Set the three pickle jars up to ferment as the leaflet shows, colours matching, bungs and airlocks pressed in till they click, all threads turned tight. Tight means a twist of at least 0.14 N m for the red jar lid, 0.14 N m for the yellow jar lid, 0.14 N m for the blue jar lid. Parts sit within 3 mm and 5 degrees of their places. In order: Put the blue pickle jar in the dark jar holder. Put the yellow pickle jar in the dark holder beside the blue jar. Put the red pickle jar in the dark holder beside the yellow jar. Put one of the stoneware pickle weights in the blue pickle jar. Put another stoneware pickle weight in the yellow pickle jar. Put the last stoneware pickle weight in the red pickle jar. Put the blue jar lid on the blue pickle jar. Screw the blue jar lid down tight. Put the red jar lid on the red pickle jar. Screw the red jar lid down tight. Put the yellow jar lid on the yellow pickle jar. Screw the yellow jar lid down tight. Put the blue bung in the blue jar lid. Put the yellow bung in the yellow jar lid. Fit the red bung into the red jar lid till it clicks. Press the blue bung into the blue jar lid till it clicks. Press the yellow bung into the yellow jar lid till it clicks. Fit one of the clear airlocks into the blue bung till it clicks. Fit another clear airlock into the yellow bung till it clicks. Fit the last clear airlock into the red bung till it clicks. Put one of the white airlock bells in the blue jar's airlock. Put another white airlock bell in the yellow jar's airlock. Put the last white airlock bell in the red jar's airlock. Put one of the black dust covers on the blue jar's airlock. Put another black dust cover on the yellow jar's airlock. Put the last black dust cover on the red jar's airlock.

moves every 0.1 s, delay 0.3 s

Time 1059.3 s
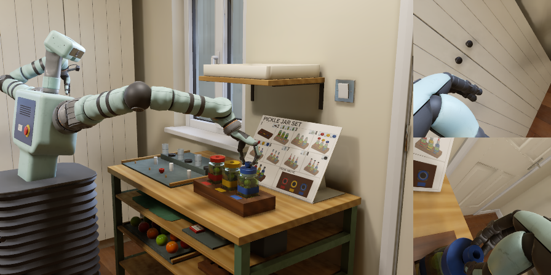C511 R533589596501600500590500457017t512525604i520555605m505553604e444530577 L317545792500600500526499403081t513510603i518411604m503410605e255532759

R499500499
hold
hold
R499499500500504501500
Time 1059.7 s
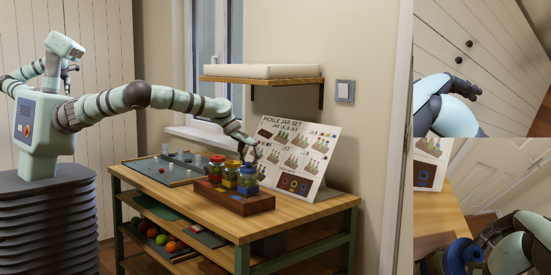C511 R533589596501600500590499457016t512525604i520555605m505553604e444529578 L317545792500600500526499403081t513510603i518411604m503410605e255532759

R499498500500507500500
R499499500500506500500
R499500499500504500500
hold
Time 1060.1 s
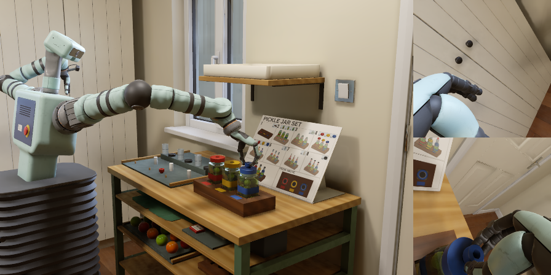C511 R533589596500600500589500455016t512525604i520555605m505554604e444529578 L317545792500600500526499403081t513510603i518411604m503410605e255532759

hold
R499501500
hold
R499500500500499500500
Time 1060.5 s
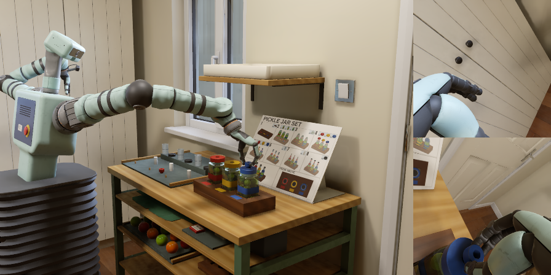C511 R533589596500600500586500449016t512525604i520555605m505553604e445529579 L317545792500600500526499403081t513510603i518411604m503410605e255532759

R499499500500493500500t504514495
R499498499500487500500
R499500499500487500500
R499501500500491500500t502512497i499492498m500496498
R499500500500495500500t501510497i499493498
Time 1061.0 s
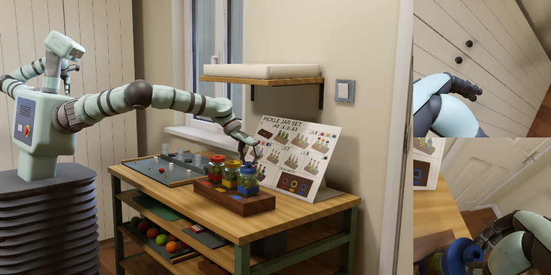C511 R533589596501600500588499453016t512525604i520555605m505553604e444529578 L317545792500600500526499403081t513510603i518411604m503410605e255532759

R499500500t501512497i499492498
Rt501514496i499491498m500495498
hold
Rt502518494i498489497m500493498
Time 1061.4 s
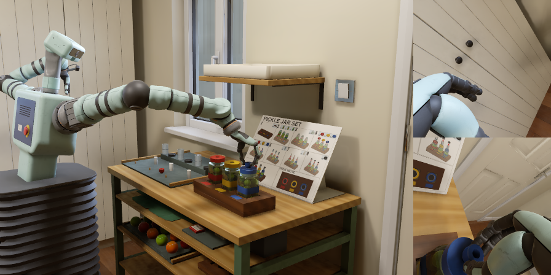C511 R533589596501600500594499466017t514525604i520555605m505553604e443529576 L317545792500600500526499403081t513510603i518411604m503410605e255532759

R499502499t503528488i497484494m499488495
R499503499t503529487i497483494m499487494
R499504500500500501500i498482494
R499505500m500487494
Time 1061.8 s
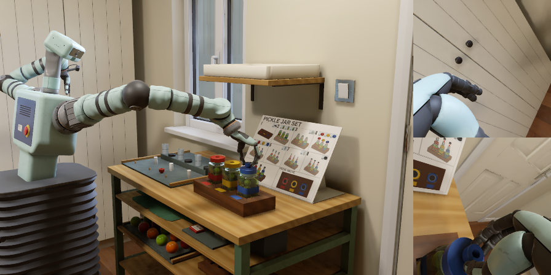C511 R533589596501600500594499466016t514525604i520555605m505553604e443529576 L317545792500600500526499403081t513510603i518411604m503410605e255532759

R499505500t504527488
R499506500t504526489i496483494
Rt504524490i496484494m500488495
Rt504522491i497485494m500489495
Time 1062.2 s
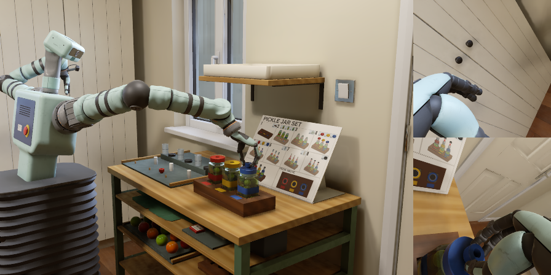C511 R533590596500600500594499466015t513527604i521555605m504553604e443530577 L317545792501600500526499403081t513510603i518411604m503410605e255532759

Rt504521492i498485495m500490496
Ri497486495
R499504499500501500500t503522492
R499505499500509500500
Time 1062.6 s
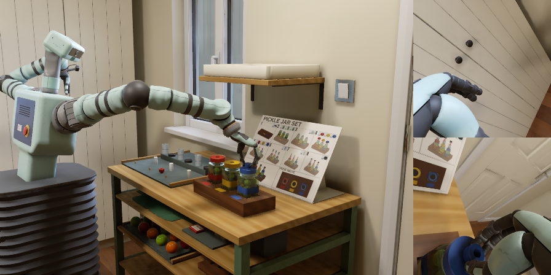C511 R533590596501600500594499466015t513526604i521555605m505553604e443530577 L317545792501600500526499403081t513510603i518411604m503410605e255532759

R499506500500514501500
R499507500500496501500t504523491i498485495
R499507499500479501500t505524490m500489495
R499507498501495501500t505525490i498484495m500489495
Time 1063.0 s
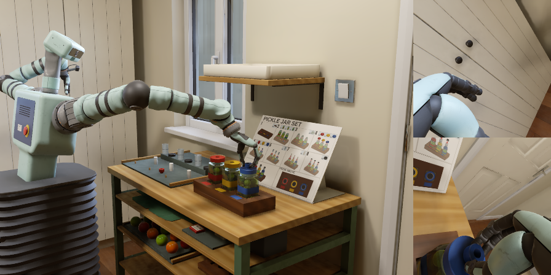C511 R533591595501600500592499461015t512526604i520555605m505553604e444530577 L317545792501600500526499403081t513510603i518411604m503410605e255532759

R499508498501516500500t504527488i498483494m500489495
R500507500500509500500i497482494m499488495
R500506500499494501500t503528487i497484495m499489496
R500504499500492501500t503527488i497485495
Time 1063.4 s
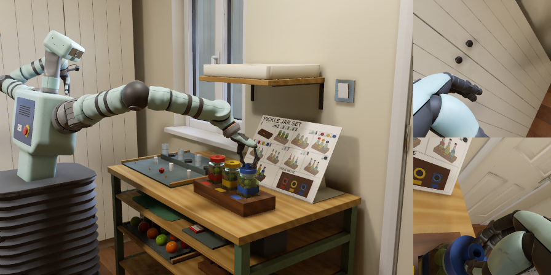C511 R533591596501600500595499467015t513526604i520555605m505552603e443530576 L316545792501600500526499403081t513510603i518411604m503410605e255532759

R500501498
R500498499500499501500t502524490i498485495m500490496
R499495499
Rt502523491i498486496
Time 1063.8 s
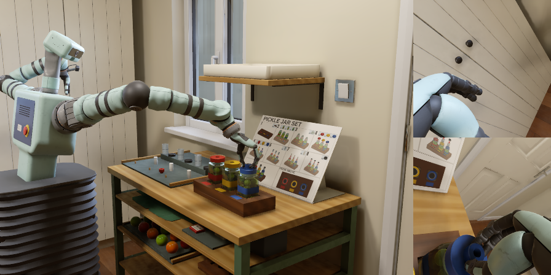C511 R533591596501600500594499465015t513527604i520556605m505553604e443530577 L317545792501600499526499403081t513510603i518411604m503410605e255532759

Rt502519493i498488497m500492496
R498496500t502520492i498488496m500491495
Rt502519493i498488496m500492496
Rt502518493i498489496
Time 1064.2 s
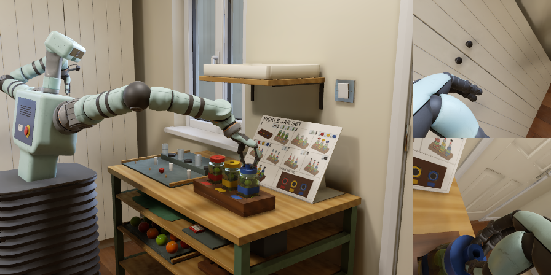C511 R533591595500600500594500466015t513527604i521555605m505553605e443530576 L317545792500600500526500403081t513510603i518411604m503410605e255532759

hold
R498499500
R498501500500499500500t502521492i497488496m499490495
R499503500500495500500t502520493i498489497m499491496
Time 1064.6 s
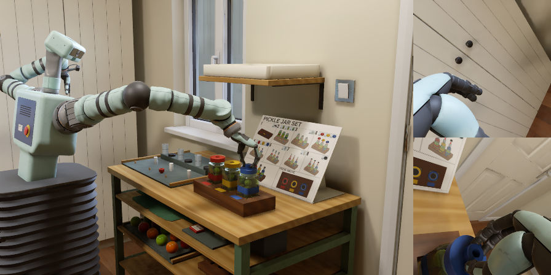C511 R533591595500600500594500466015t512526604i521555605m506553605e443530576 L317544791500600500526500403081t513510603i518411604m503410605e255532759

R499505500500493500500t502518494i498490497m499492496
R499507499500504500500t503521492i498488497m500491496
R499508499500514500500t503524490i498486496m500490495
R500509499500507501500t504528488i497484495m500487494
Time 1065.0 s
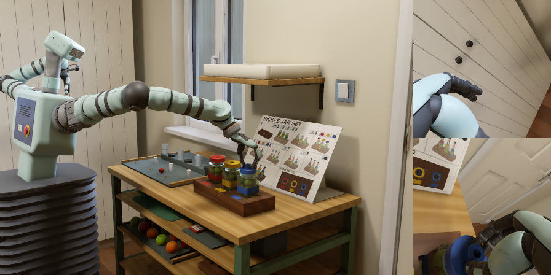C511 R533591596500600500596500471015t512526604i520555605m505553604e443530576 L317545792501600500526499403081t513510603i518411604m503410605e255532759

R500509499500496501500t505528487m500487495
R500505499500495501500
R500502498
R500501499
